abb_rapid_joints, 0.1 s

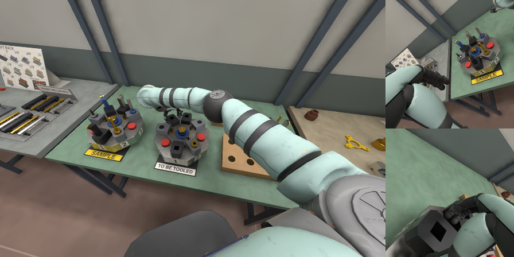R joints 90 15 -88 45 105 -118 161, 604 -98 965, 0 0 -100, 30 -95 0, 58, tips 13 4 104, 20 74 105, 5 75 105. L joints 73 140 -32 136 148 -80 55, 270 330 1275, 0 0 -100, -100 0 0, 81, tips 13 10 103, 18 -89 104, 3 -90 105. Torso joints 303. Base. Head -19 44. Camera 105 -25 1431, 63 -24 -74, -33 -95 2
T_ROB_R: MoveAbsJ [89.8,14.8,-87.5,44.9,104.9,-117.8,161.2], vmax, fine, tool0;
T_ROB_R: g_MoveTo 57.7;
T_ROB_R: Set_thumb [12.8,3.9,104.2];
T_ROB_R: Set_index [20.1,73.8,105.3];
T_ROB_R: Set_middle [5.1,74.6,105.4];
T_ROB_L: MoveAbsJ [73.2,140.4,-32.2,136.4,147.7,-79.7,54.8], vmax, fine, tool0;
T_ROB_L: g_MoveTo 80.6;
T_ROB_L: Set_thumb [12.7,10.3,103.3];
T_ROB_L: Set_index [17.8,-89.0,104.3];
T_ROB_L: Set_middle [3.4,-89.5,105.3];
Set_torso [302.7];
Set_base [0.0,0.0,0.0];
Set_head [-19.0,44.0];

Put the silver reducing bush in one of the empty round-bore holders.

T_ROB_R: MoveAbsJ [91.7,21.5,-86.5,53.7,106.9,-120.5,161.9], vmax, fine, tool0;
T_ROB_R: g_MoveTo 52.2;
T_ROB_R: Set_thumb [12.8,8.4,104.2];
T_ROB_R: Set_index [20.1,70.3,105.3];
T_ROB_R: Set_middle [5.1,71.1,105.4];
T_ROB_L: MoveAbsJ [73.1,140.4,-32.0,136.5,147.8,-79.7,55.0], vmax, fine, tool0;
Set_base [0.0,-0.1,0.0];
